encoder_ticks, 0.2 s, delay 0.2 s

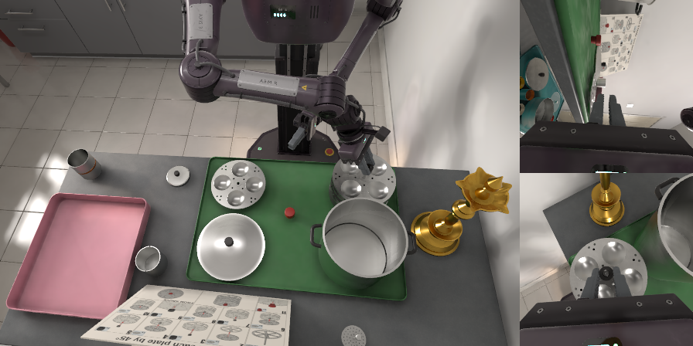R joints 76 -1 -94 87 -55 -24 -77, 415 218 172, 21 45 -87, 91 -42 0, 23. L joints -44 10 -27 95 -2 38 77, 280 5 61, 88 -47 0, -1 0 100, 8. Torso joints 820. Base. Camera 896 27 996, -47 -11 -88, -10 99 -7
2910,2035,975,3038,1420,1778,1174,23,1548,2164,1737,3132,2026,2485,2921,8,820,0,0,2048

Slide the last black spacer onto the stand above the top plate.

2906,2035,971,3035,1425,1778,1170,12,1594,2066,1682,3033,2053,2502,2859,9,820,0,0,2048
